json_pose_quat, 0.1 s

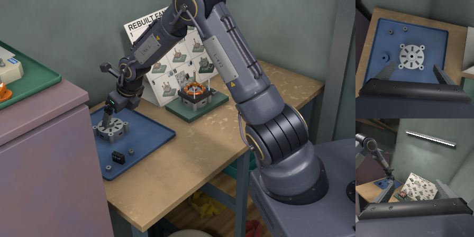R 349 -120 489, 55 83 -7, 78 -48 39, 110. L 483 517 80, 34 27 -90, 62 -79 0, 102. Base. Camera -668 588 857, 80 -18 -58, -25 -97 -5
{"right": {"position": [0.349, -0.120, 0.489], "rotation": [0.197, -0.560, -0.470, -0.653], "gripper": 0.110}, "left": {"position": [0.483, 0.517, 0.080], "rotation": [0.072, -0.921, -0.318, -0.211], "gripper": 0.102}, "base": [0.000, 0.000, 0.000]}

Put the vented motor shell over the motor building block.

{"left": {"position": [0.480, 0.529, 0.075], "rotation": [0.074, -0.918, -0.328, -0.211]}}
